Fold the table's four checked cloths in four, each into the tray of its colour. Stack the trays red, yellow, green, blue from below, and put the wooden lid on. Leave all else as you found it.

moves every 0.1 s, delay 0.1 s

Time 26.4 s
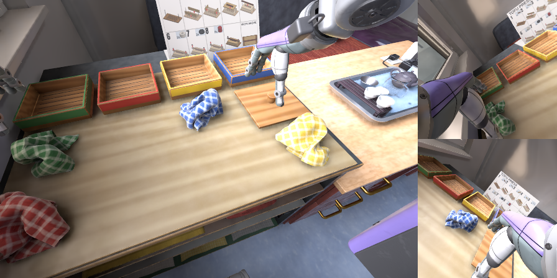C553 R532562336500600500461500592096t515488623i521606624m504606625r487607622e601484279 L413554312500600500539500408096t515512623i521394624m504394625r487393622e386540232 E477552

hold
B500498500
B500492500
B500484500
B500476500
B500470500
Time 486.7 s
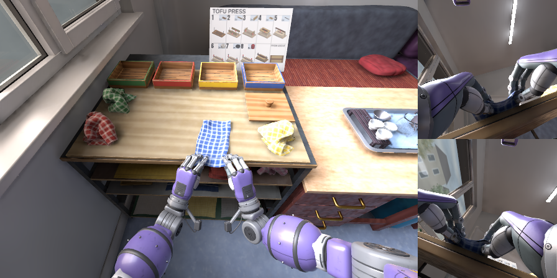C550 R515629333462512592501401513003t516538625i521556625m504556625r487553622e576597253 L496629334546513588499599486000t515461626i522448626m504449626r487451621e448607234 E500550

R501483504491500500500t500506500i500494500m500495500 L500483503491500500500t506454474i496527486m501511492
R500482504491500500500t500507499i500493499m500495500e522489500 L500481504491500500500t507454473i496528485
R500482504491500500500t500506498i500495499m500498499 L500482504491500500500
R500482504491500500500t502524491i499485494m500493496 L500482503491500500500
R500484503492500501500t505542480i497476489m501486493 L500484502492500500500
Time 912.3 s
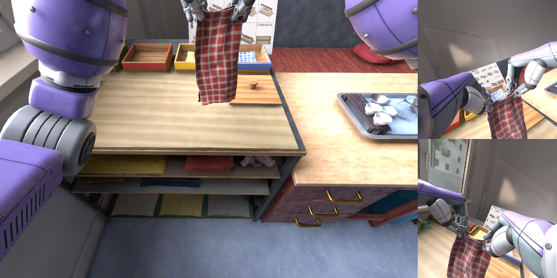C550 R515532363459588524489469595000t514542624i522551626m504550627r488547622e588538289 L497531363542588523485531406000t516457625i522446627m503454625r488453622e440556296 E500550

B509505500
B519511500
B530517500
B540522500
L499501501 B549527500
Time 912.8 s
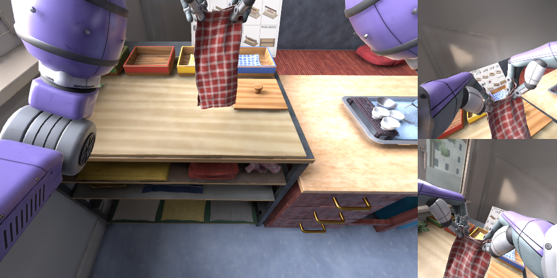C550 R515532363459588524489469594000t514542624i522551626m504550627r488547622e588538290 L497531363541588523485532406000t516457625i522446627m503454625r488453622e440556297 E500550

B554530500
B558533500
B559533501
B559533501
B555530500
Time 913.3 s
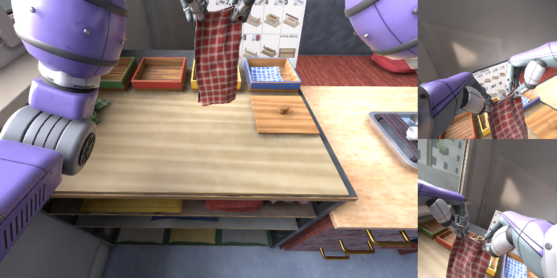C551 R515532363459588524489469595000t514542624i522551626m504550627r488547622e590538286 L497531363542588523485531406000t516457625i522446627m503454625r488453622e442556293 E500550

B551529500
B544525500
B535519500
B526514500
B514508500
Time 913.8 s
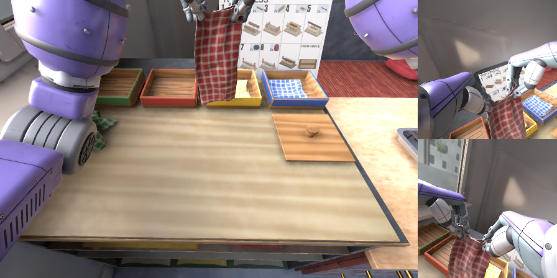C551 R515532363459588524489469595000t514542624i522551626m504550627r488547622e589538288 L497531363542588523485531406000t516457625i522446627m503454625r488453622e441556294 E500550

hold
hold
hold
hold
hold
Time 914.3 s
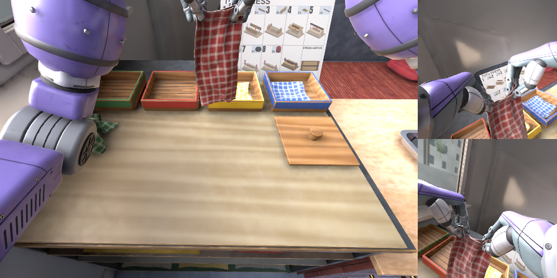C550 R515532363459588524489469595000t514542624i522551626m504550627r488547622e588538290 L497531363542588523485532406000t516457625i522446627m503454625r488453622e440556296 E500550

hold
hold
hold
hold
hold
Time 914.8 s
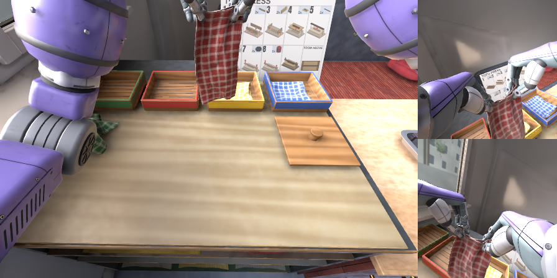C550 R515532363459588524489469595000t514542624i522551626m504550627r488547622e588538289 L497531363542588523485531406000t516457625i522446627m503454625r488453622e440556296 E500550

R495500502 L495500502
R489500505 L489500505
R481501508 L481501508
R476501510501500500500 L476501510501500500500
R474501511 L474501511
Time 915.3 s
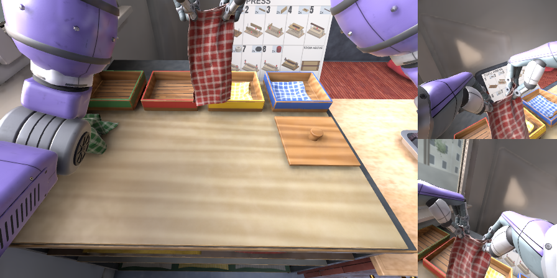C550 R509532365459588524489469595000t514542624i522551626m504550627r488547622e584538291 L492532365542588523485531406000t516457625i522446627m503454625r488453622e438556296 E500550

R474501511501500499500 L474501512
R474501511 L474501512
R474501511501500500500 L474501511501501501500
R474501511501499500500 L474501511
R474500511 L474501511
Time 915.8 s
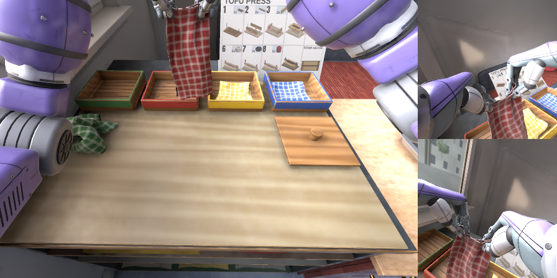C550 R496532371460588525489468594000t514542624i522551626m504550627r488547622e572536297 L478532371541588524484533407000t516457625i522446627m503454625r488453622e432555295 E500550

R474500510501500500500 L475501511501500500500
R474501510502500500500 L474501511
R474501511e477494504 L474502511
R475501511e477490504 L475501511501500500500
R479500509501500500500e479493503 L479501509
